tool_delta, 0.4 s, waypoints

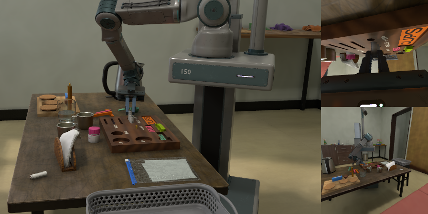R -106 449 1616, 3 58 -81, 100 3 5, 13. Base. Camera 512, 1 26 97, 100 -4 0

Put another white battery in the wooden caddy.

R508500506499500501513 B500500500
